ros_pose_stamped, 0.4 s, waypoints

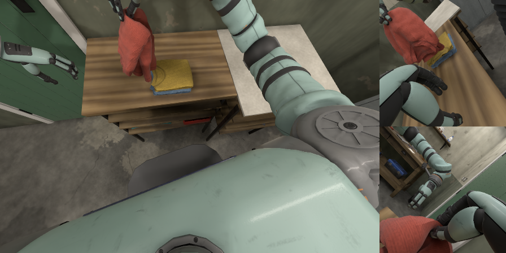R 518 -2 254, 7 41 -91, 15 90 42, 0, tips 13 30 106, 18 43 106, 3 43 105. L 505 235 127, -1 0 -100, -9 100 0, 44, tips 13 -11 105, 18 -68 106, 4 -68 105. Base. Head -20 63. Camera 138 -21 476, 26 -16 -95, -34 -94 6
right_pose: {position: {x: 0.5180, y: -0.0016, z: 0.2541}, orientation: {x: 0.080, y: 0.973, z: 0.214, w: 0.018}}
right_gripper: {position: 0.0000}
right_thumb: {thumb_x: 0.0127, thumb_y: 0.0305, thumb_z: 0.1058}
right_index: {index_x: 0.0176, index_y: 0.0425, index_z: 0.1056}
right_middle: {middle_x: 0.0035, middle_y: 0.0434, middle_z: 0.1053}
left_pose: {position: {x: 0.5054, y: 0.2346, z: 0.1273}, orientation: {x: 0.044, y: -0.999, z: 0.001, w: 0.003}}
left_gripper: {position: 0.0440}
left_thumb: {thumb_x: 0.0129, thumb_y: -0.0111, thumb_z: 0.1047}
left_index: {index_x: 0.0176, index_y: -0.0676, index_z: 0.1056}
left_middle: {middle_x: 0.0037, middle_y: -0.0678, middle_z: 0.1053}
base: {forward: 0.0000, left: 0.0000, turn_left: 0.000}
head: {pan: -0.353, tilt: 1.099}

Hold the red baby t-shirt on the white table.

right_pose: {position: {x: 0.5169, y: -0.0049, z: 0.2543}, orientation: {x: 0.081, y: 0.982, z: 0.172, w: 0.013}}
right_thumb: {thumb_x: 0.0161, thumb_y: 0.0602, thumb_z: 0.0922}
right_index: {index_x: 0.0157, index_y: 0.0228, index_z: 0.0957}
right_middle: {middle_x: 0.0041, middle_y: 0.0343, middle_z: 0.1004}
left_pose: {position: {x: 0.5053, y: 0.2344, z: 0.1274}, orientation: {x: 0.044, y: -0.999, z: 0.001, w: 0.003}}
left_gripper: {position: 0.0438}
left_thumb: {thumb_x: 0.0127, thumb_y: -0.0104, thumb_z: 0.1048}
left_middle: {middle_x: 0.0038, middle_y: -0.0685, middle_z: 0.1049}
